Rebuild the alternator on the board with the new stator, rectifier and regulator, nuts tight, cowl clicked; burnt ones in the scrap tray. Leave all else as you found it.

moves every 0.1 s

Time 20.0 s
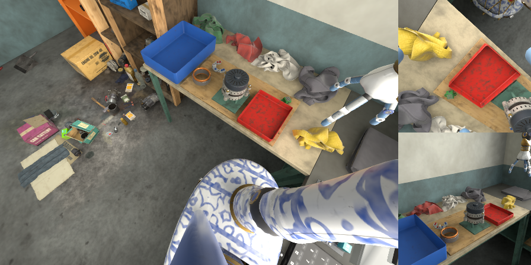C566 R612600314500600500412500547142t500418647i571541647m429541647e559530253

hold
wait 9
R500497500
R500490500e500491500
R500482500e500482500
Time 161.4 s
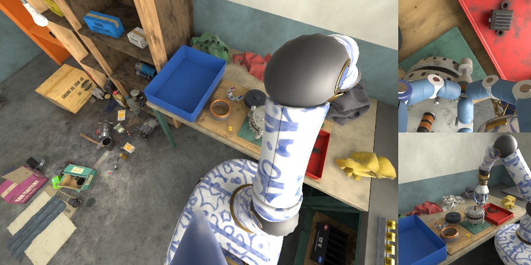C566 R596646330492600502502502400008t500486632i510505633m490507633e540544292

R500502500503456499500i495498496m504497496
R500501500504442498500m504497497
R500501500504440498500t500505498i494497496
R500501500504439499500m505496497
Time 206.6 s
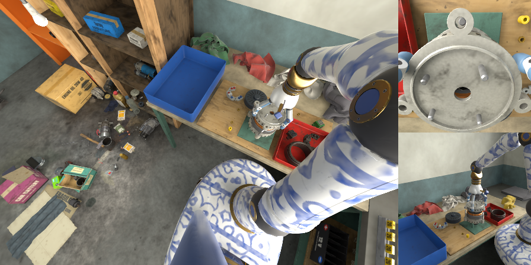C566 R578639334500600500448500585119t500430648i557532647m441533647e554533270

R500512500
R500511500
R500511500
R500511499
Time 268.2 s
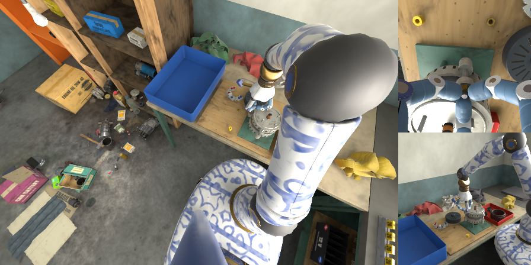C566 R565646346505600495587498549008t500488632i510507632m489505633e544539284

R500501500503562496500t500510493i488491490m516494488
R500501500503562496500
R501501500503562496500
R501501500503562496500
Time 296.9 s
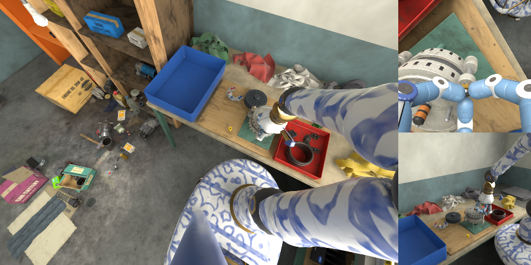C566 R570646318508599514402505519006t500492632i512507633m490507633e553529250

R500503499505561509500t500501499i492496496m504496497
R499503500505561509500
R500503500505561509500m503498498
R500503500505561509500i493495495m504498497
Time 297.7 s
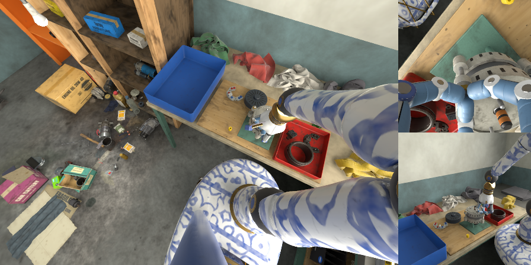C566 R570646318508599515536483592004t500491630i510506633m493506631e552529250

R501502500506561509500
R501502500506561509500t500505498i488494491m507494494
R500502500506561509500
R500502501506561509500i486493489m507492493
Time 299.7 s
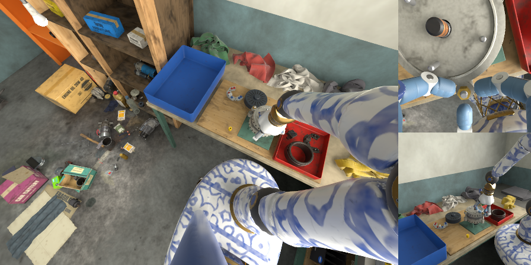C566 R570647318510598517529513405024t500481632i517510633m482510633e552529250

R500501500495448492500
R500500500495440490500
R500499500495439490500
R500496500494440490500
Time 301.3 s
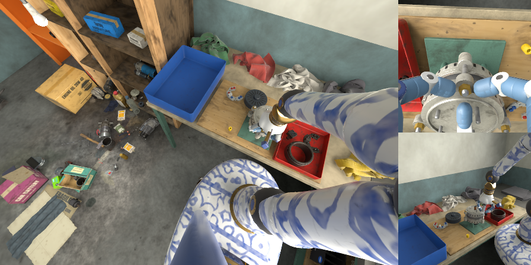C566 R570645318509598517435493576023t500481632i517510632m483510632e553529249

R500499500494440489500t500504500i496497500m504498500
R500500500495439490500
R500501500494439490500t500504500m504498500
R500503500494440490500t500504500i496498500m504498500
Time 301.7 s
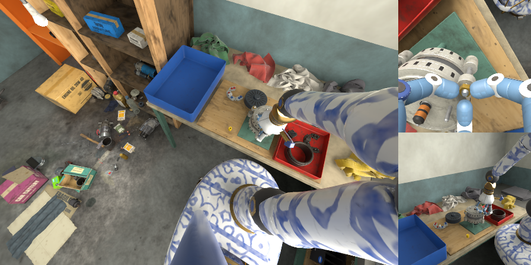C566 R570646318509598516400509497014t500485632i513507632m487508633e553529249

R500504500495440490500t500504500i496498500m504497500
R500503499495440490500t500504500i496498500m504497500
R501501500497462493500t500499500i500499500m501500500
R500501500501507501500t500502498i496497497m506498496
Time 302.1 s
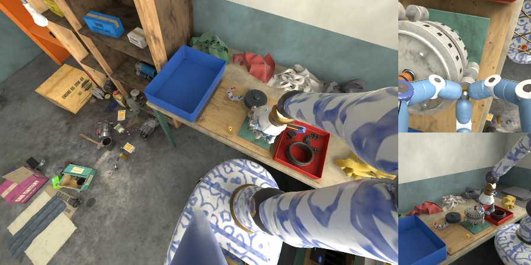C566 R570647318509598517423518438009t500487632i511506633m488506633e553529249

R500501500504544507500
R500501500506559510500m504498497
R501501500506561510500m505498497
R500500500506560510500t500503499i494498496m505497496
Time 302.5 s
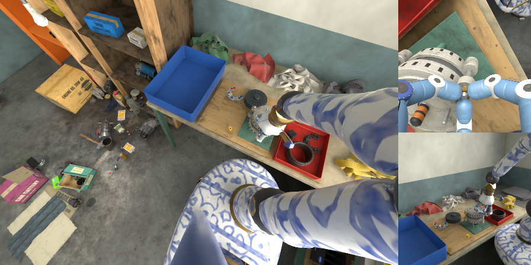C566 R570647318510598517402507517009t500488631i511506633m489506633e553529249

R500500500506560510500i494497496m506497496
R500501500507560511500t500503499i493496495m507496495
R500501501507560511500t500504498i493496494m508496494
R500500500506560511500i492495494m508496494
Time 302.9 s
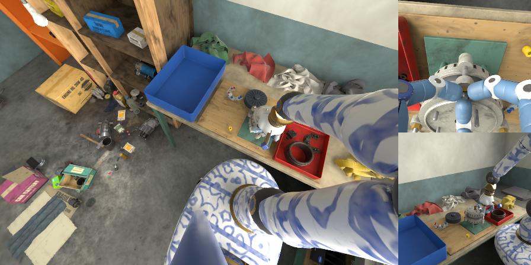C566 R570647318510598518450489586008t500488631i510506632m489505632e552529249

R501500500506560511500
R501501500506560511500t500505497i491494493m510496493
R501501500506560511500
R500501501506560511500t500506497i490493492m510495493
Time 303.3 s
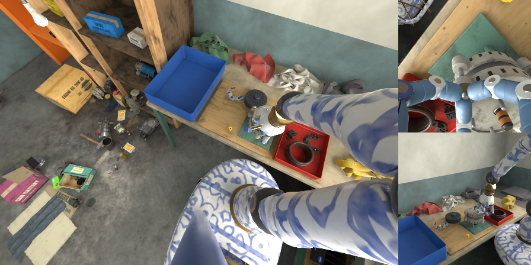C566 R570647318510598518536480591008t500488631i511506632m489505632e552529249

R500501501506560511500i489493491m511495492
R501501500507560511500t500507496i488493490
R501501500507560511500t500508495m512494491
R501501500506560511500i487492489
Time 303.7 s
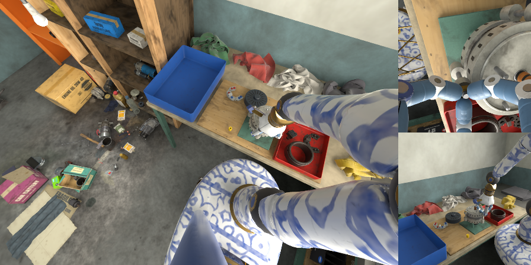C566 R570647318510598518595485528008t500488631i511506632m490505631e552529249

R501501501506560511500
R500501501506560511500
R501501501506560511500
R501501501506560511500
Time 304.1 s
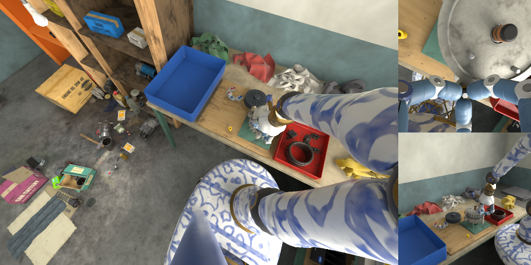C566 R570647318510598518583502444008t500488632i511505632m490505631e552529250

R501501501507560511500t500505496i492496494m507497496
R501501501507560511500t500501500i499500500m501500500
R501501501505549509500t500499500i501501500m500501500
R501501501502526504500t500498500i502501501m499501500
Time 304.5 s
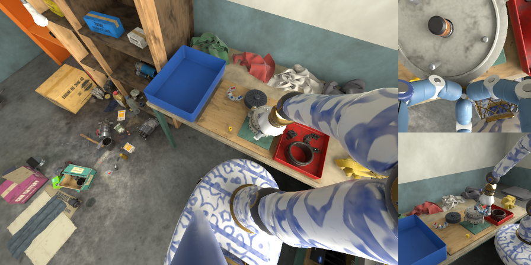C566 R570647318510598518521516403009t500487632i511506632m489506631e551529250

R500501500t500497500i503502501m498501500
R500500500t500497500i503502501m498501500
Rt500495500i505503500m495503500
Rm496503501
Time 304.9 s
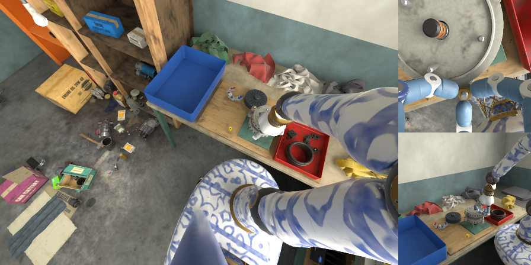C566 R570647318510598518519516403018t500483632i515508633m485508631e551529250

hold
R500500500499486498500i501501500
R500499500497465494500
R500499500495451491500m500501501
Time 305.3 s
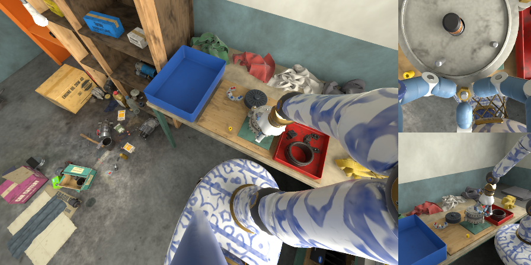C566 R570647318510598518550511414022t500481632i517509633m484509632e551529249

R500500500495446490500
R500500500495446490500
R500499499494446490500
R500497499494446490500
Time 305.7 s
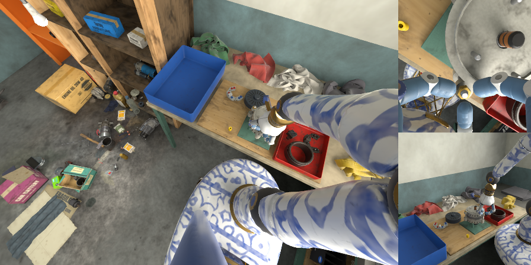C566 R570647318510598518597495475022t500481632i517509633m483510633e551529249

R500496500494446490500
R501496500495446490500
R500498501495446491500m500499500
R500501500494446490500t500505501i496498500m504497500
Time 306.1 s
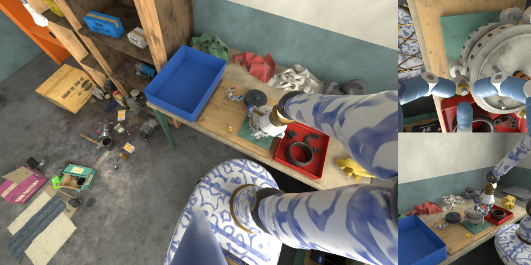C566 R570645318509598519584482551022t500481632i517509633m484509633e551529248

R500504500494446490500
R500504500494446490500t500504500i496498500m505498500
R500503500495446490500t500505500i496498500m505497500
R500501500495446490500i496498500m505497500
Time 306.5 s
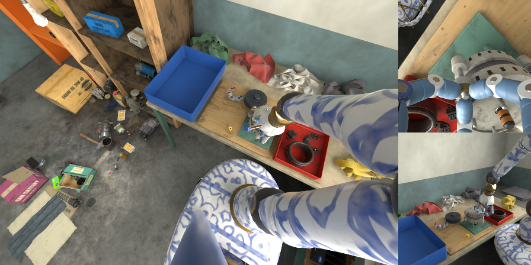C566 R570647318510598519519480596010t500487633i512507633m489506633e552529249

R500500500495446490500t500499500i498499500m505497500
R501500500497473495500t500502497i496497497m505498496
R500501500501514503500t500503497i496497496
R500501499504542508500
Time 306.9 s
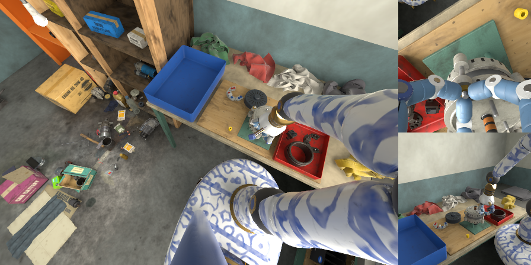C566 R570647318509598519503481598008t500488632i511507632m490505632e552529249

R500500500505551509500i496497497m504498497
R500500500505553510500t500503498i495497497m505498497
R500500500505552510500t500504498i494496496m506497496
R500500500505552510500t500504497
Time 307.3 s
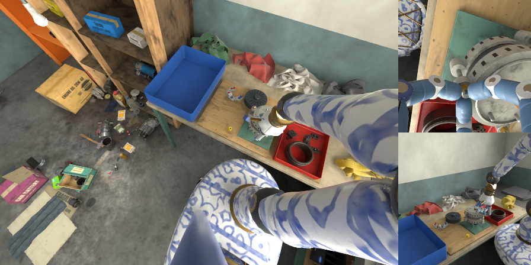C566 R570647318510598518572480566008t500488632i511507632m490505632e552529249

R500500500505552510500t500505497i493496495m507497496
R500500501505552509500
R500500501505552509500t500506496i491495493m508496495
R500500501506552510500
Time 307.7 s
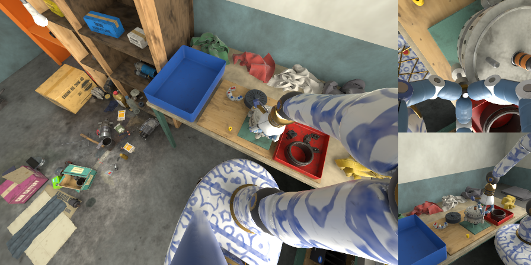C566 R570647318510598518600491496008t500488632i511506632m490505631e552529249

R500500501506552510500t500507495
R500500501505552509500t500503498i495497497m504498498
R501500501505552509500t500499500i501500500m501500500
R501500501504539507500i501501500m499501500
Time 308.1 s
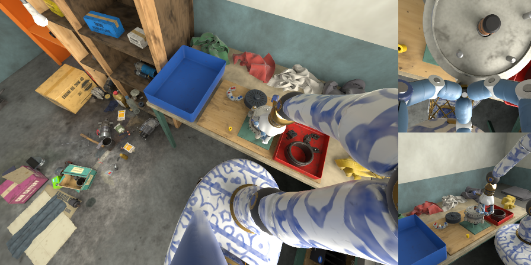C566 R570647318510598518571506430008t500487632i511506632m490505632e551529249

R501501501502519504500t500498500i502501500m499501500
Rt500497500i503502500m498501500
R500500500t500496500i504502500m497502500
Rt500495500i504503500m494504500
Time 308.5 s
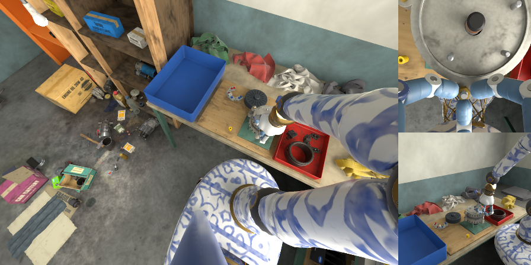C566 R570647318509598518564508424016t500483632i514508632m487507632e551529249

Ri503502500
R500500500500497499500m497502501
R500500500498480496500
R499499500496459492500
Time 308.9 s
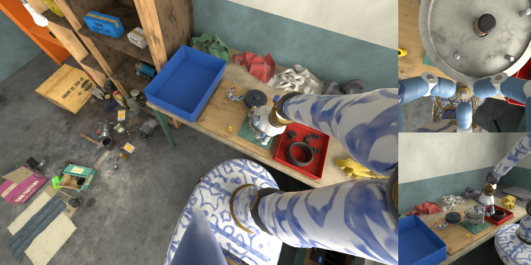C566 R570647318510598518578504438023t500481632i516510632m483509632e551529249

R500497501495448490500
R500495500495446490500
R500496500494445490500
R500498500494445490500
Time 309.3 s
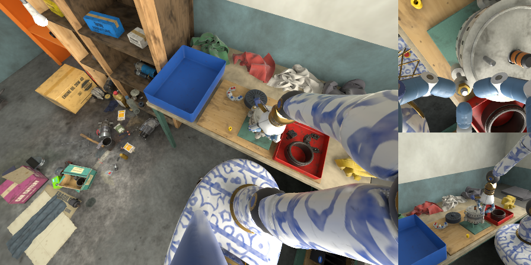C566 R570645318510598518598487513023t500481632i516510632m483509632e551529248

R500500500494445490500
R500500500495445490500
R500502500495445490500
R501505500494446490500t500503500i499499500m502499500
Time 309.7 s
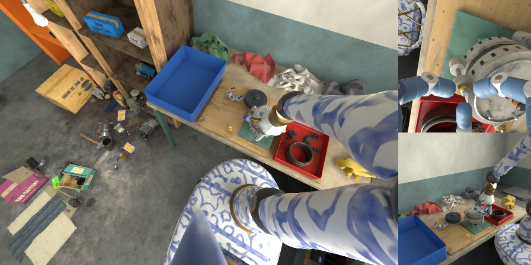C566 R570646318510598519556479580022t500481632i516510632m483509632e552529248

R500504500494446490500t500505500i496498500m504498500
R500501500494445490500t500505500m504498500
R500498500495445490500t500504500i496498500m504498500
R500497500495445489500t500504500i496497500m504498500
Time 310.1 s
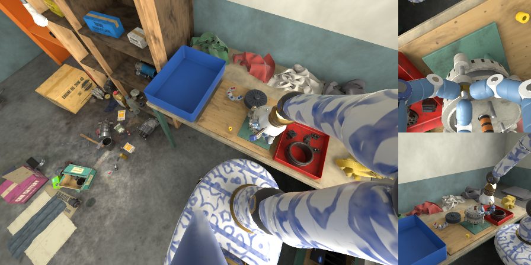C566 R570646318510598519479483596012t500486632i512507632m487507633e552529249

R500499500494445489500t500504500i496497500m504498500
R500502500495450491500t500499500i496497500m504498500
R500503501499487498500i500500499m504498500
R500502500503531505500t500505497i494497496m505498497
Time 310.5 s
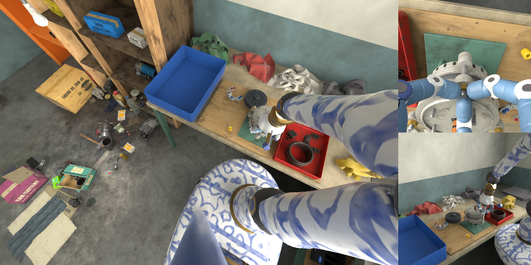C566 R570646318510598519442490581008t500486632i511506633m491505632e552529249

R501502499505554510500t500505498i495497496
R500501499506560511500
R500501500506561512500i494496496m503497498
R500501500506561512500m503495497
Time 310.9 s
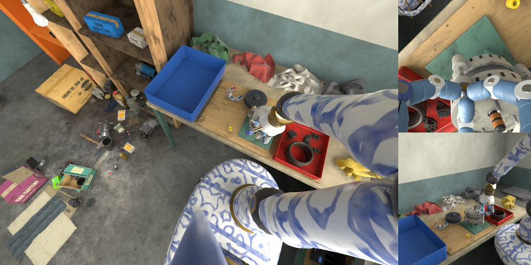C566 R570646318510598519524480595006t500488632i510506633m492507631e552529249

R501501500506561511500t500505497i494496495m504494497
R501501500506560511500t500506497i493495495m504494497
R500501500507560511500
R500501499507561511500t500507496i492495494m505493496
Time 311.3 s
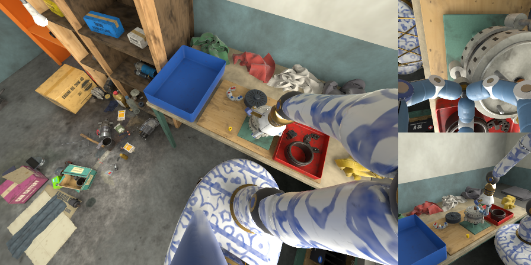C566 R570646318510598519590483541006t500488633i509505633m493506631e552529249

R500501499506561512500
R500502500506561512500t500508494i490494492m506492495
R500502500506561511500
R500502500506558510500t500507495i493497496m505494496
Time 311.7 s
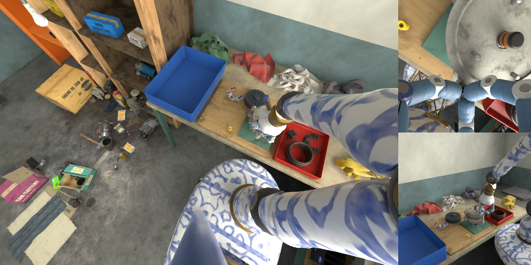C566 R570646318510598518590499457005t500488633i509503631m493506630e551529249

R499501500504539507500t500503498i497500499m502497499
Rt500499500i499502500m499500500
R500502500501504501500i500502500
Rt500497500i501502500m498501500
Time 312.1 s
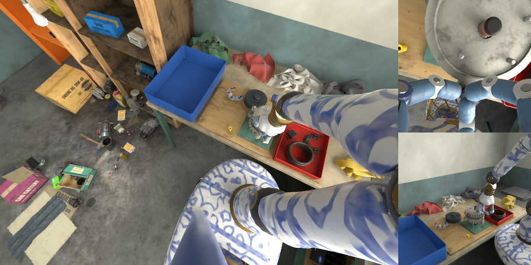C566 R570646318510598519577504437006t500487633i510504631m493507630e551529249

R500501500t500497500i502502500m497501501
Rt500495500i505504501m493503502
Rt500495500i507505501m490504503
Ri505504501m488504504
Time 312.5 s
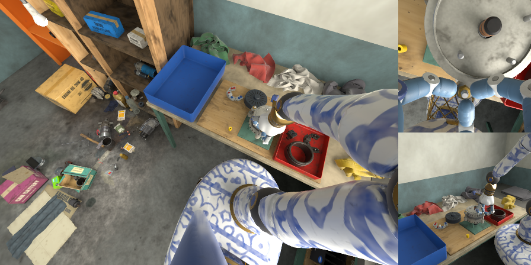C566 R570647318510598519577504437019t500481633i515508632m487509631e551529249

hold
Rm498500501
hold
hold
R500500501495491501500m501499500
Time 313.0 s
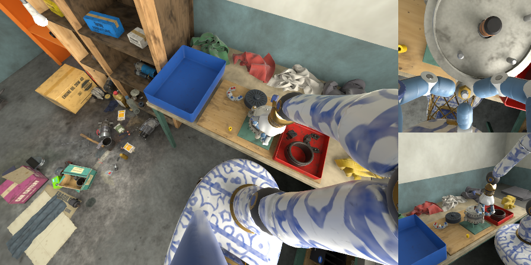C566 R570647318510598519577504436024t500480633i516510632m482510633e551529249

R500500501490482502500t500504500i498499501m503498500
R501501502488478503500t500506500i496498501m505497500
R501502501489479504500i496497500
R501501501493487503500t500505500i495497500m505497500
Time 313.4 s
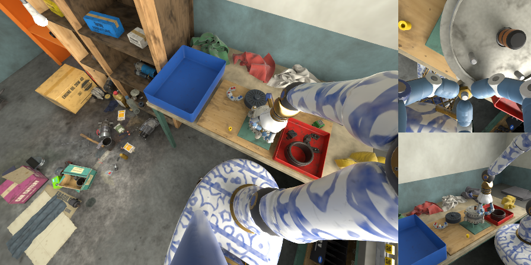C566 R570647318503600505592500461015t500485633i513508633m486508633e555530256

Rt500504500i496497500m505497500
R500500500500499500500t500505500i496497501m505497500
Rt500501499i500499500m501499499
R500501500t500511491i486492487m515491486
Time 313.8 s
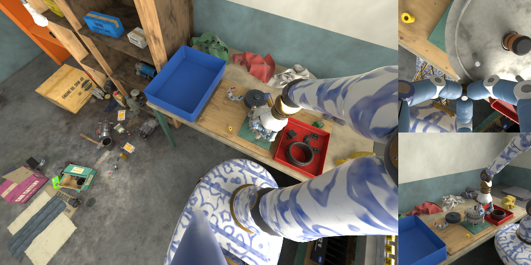C566 R570647318502600503594500465008t500488634i510506634m489506634e556530257

R500501500500503500500t500521481i474485471m527485470
R500501500500514500500t500524478i471484465m530483464
R500501500500526501500t500523479m529483465
R500500500500534501500t500524477i471483463m530482462
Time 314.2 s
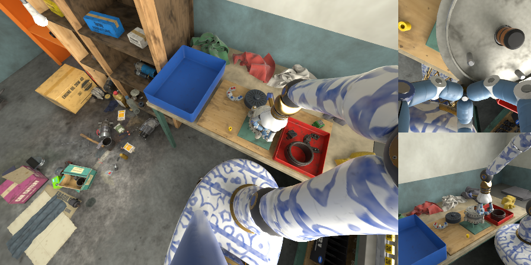C566 R570647318502600503585500448007t500489632i510506632m489507633e556530258

R500500500501538501500
R500500500501541501500t500524476i470482462m531482461
R500500500501539501500i470482461m531482460
R500500500500525501500
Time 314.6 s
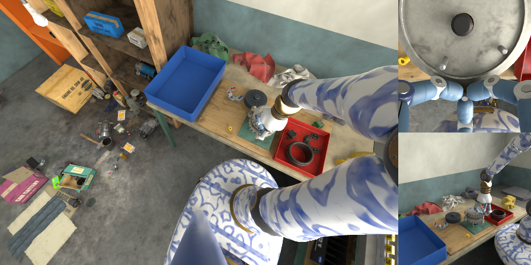C566 R570647318502600503544502410007t500489632i510506632m489507633e556530258

R500500500500510500500t500520482i474485471m527484471
Rt500508495i489494492m511493492
Rt500499500i499500500m500500501
Rt500498500i501501500m499501500
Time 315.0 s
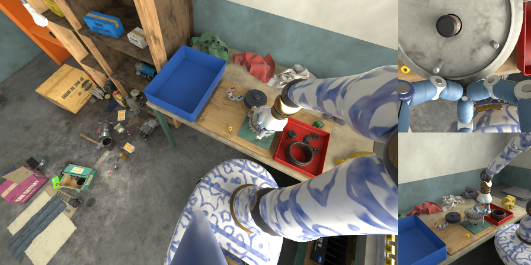C566 R570647318502600503537502407008t500489633i510506633m489507633e556530258

R500501500t500498500i502501500m498501500
Rt500497500i502502500m498501499
Rt500494500i505503500m495503500
Rt500494500i506503500m494503500
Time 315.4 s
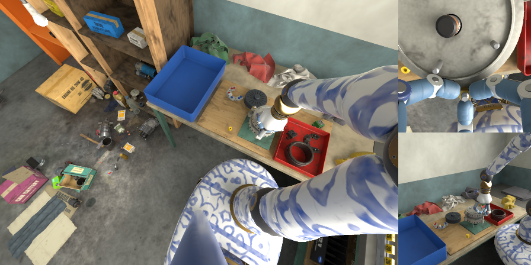C566 R570647318502600503536502407015t500485633i513508632m487508633e556530258

Ri504502500m496501500
hold
hold
hold
R500498500500480500500
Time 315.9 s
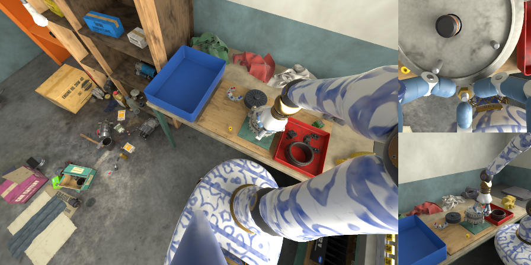C566 R570647318502600503536502407023t500481633i517510632m483510633e556530258

R500496500500460499500
R500497500499451499500
R500499500499450498500t500503500i498499500m503499500
R500502500499450499500t500506500i496498500m505498500
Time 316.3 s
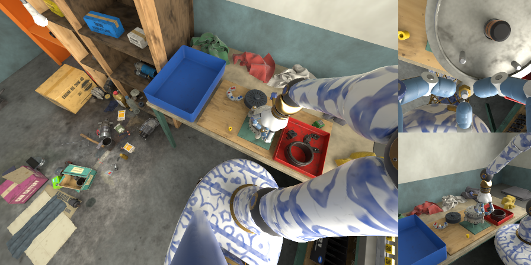C566 R570647318502600503585500448022t500481633i516510632m483509633e555530257

R500503500500453499500i496498500m505498500
R500502500500470499500t500504500i496497500m505497500
Rt500504500i497497501m505497500
Rt500499500i497496501m505497500
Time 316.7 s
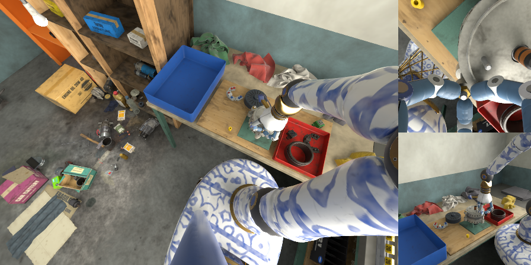C566 R570647318502600504599499490011t500487633i511508633m489507633e555530257

Ri496496500m500499499
Rt500501499i499499499m502498498
R500501500500502500500t500505497i496497496m506496495
R500501500500514501500t500505498m506496496
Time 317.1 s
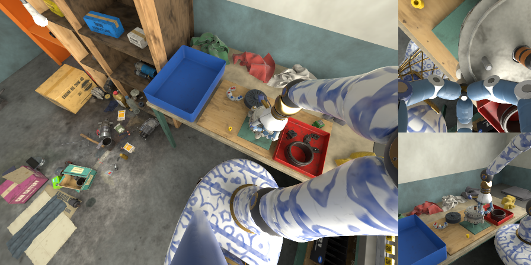C566 R570647318502600504599499489008t500487632i510506632m490506633e556530257

R500501500500527501500
R500501500500534501500i495498497
R500501500501538501500t500504498i494498497m506494496
R500501501501541501500t500505497i492499496m506493495
